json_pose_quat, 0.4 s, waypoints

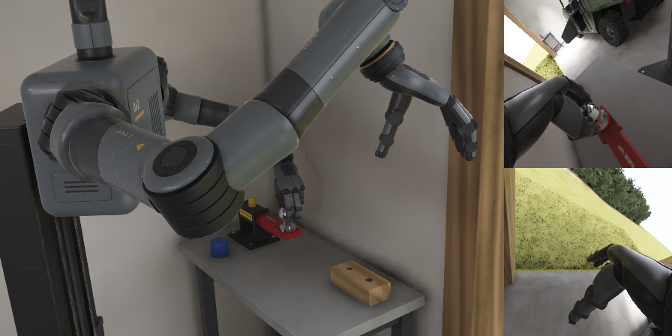R 584 -161 1413, 0 0 -100, 100 0 0, 96, tips 17 -13 122, 29 106 123, 6 107 125, -18 107 121. L 340 536 1010, 0 1 -100, -43 90 1, 37, tips 18 -17 124, 26 -72 124, 6 -70 125, -14 -43 56. Base. Camera 429 -1072 1713, -10 94 -33, 99 9 -7
{"right": {"position": [0.584, -0.161, 1.413], "rotation": [0.000, 0.707, 0.707, -0.001], "gripper": 0.096, "thumb": [0.017, -0.013, 0.122], "index": [0.029, 0.106, 0.123], "middle": [0.006, 0.107, 0.125], "ring": [-0.018, 0.107, 0.121]}, "left": {"position": [0.340, 0.536, 1.010], "rotation": [0.002, -0.220, 0.975, 0.006], "gripper": 0.037, "thumb": [0.018, -0.017, 0.124], "index": [0.026, -0.072, 0.124], "middle": [0.006, -0.070, 0.125], "ring": [-0.014, -0.043, 0.056]}, "base": [0.000, 0.000, 0.000]}

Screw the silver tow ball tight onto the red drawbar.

{"right": {"position": [0.583, -0.162, 1.413], "rotation": [0.000, 0.707, 0.707, 0.000]}, "left": {"position": [0.340, 0.536, 1.012], "rotation": [0.000, -0.071, 0.997, 0.008], "gripper": 0.023, "thumb": [0.023, -0.062, 0.106], "index": [0.024, -0.048, 0.117], "middle": [0.006, -0.048, 0.115], "ring": [-0.013, -0.043, 0.056]}}
